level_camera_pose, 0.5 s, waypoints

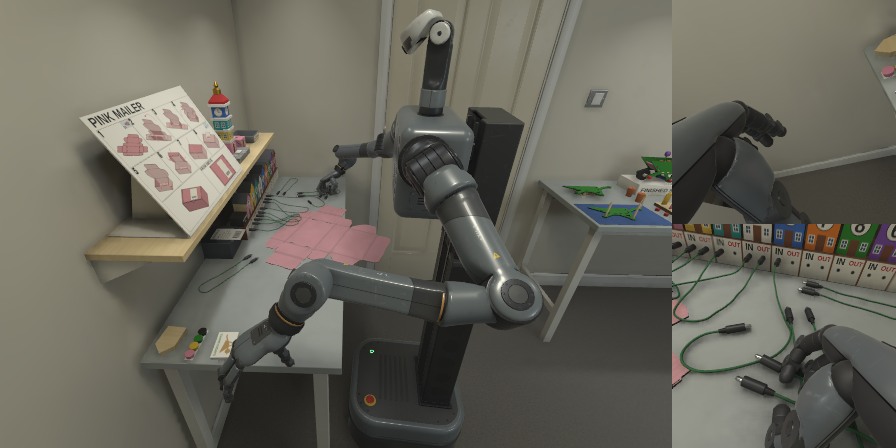R -46 740 1539, -2 88 -48, -98 8 17, 12, tips 18 27 108, 26 66 109, 6 44 75, -13 40 66. L -150 569 400, 0 100 0, 94 0 35, 96, tips 17 13 122, 29 -106 123, 6 -107 125, -18 -107 121. Base. Camera 743, 0 51 86, 100 0 0
R489685635498588452402508517012t500500500i500500500m500500500r500500500 L462642350500600500594500535096t500500500i500500500m500500500r500500500 B500500500

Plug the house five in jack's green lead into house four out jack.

R489687635499588452402508517012m500500499r500500501 L463642350
